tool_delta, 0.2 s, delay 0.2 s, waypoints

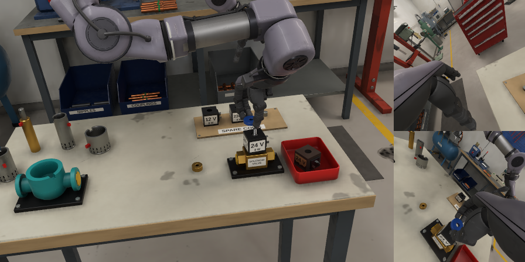R 85 450 747, 0 100 1, -43 -1 90, 27, tips 14 25 124, 22 67 125, 5 67 125, -12 43 56, -28 40 51. L 139 455 1118, 0 100 0, -95 0 -30, 96, tips 15 12 123, 26 -105 124, 5 -106 125, -16 -106 122, -40 -102 103. Camera 589, -4 54 84, 100 8 0

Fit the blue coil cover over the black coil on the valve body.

R494497508501500500486t502511497i500494499m500495499r500499500l500499501 L500500500500500500500
